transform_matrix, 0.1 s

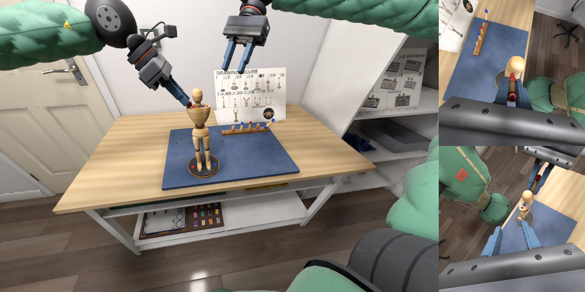R 578 -199 379, -34 46 -82, 80 60 0, 41. L 571 -52 306, -8 -57 -82, -99 14 1, 15. Camera 142 -26 486, 73 -22 -65, -29 -96 0
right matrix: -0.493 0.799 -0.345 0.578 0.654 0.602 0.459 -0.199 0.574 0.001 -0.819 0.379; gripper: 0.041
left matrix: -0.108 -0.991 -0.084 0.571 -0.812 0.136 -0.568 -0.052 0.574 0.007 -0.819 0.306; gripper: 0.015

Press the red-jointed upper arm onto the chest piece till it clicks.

right matrix: -0.493 0.799 -0.345 0.578 0.654 0.602 0.458 -0.199 0.573 0.000 -0.819 0.379
left matrix: -0.108 -0.991 -0.084 0.571 -0.811 0.136 -0.568 -0.052 0.574 0.007 -0.818 0.307; gripper: 0.000
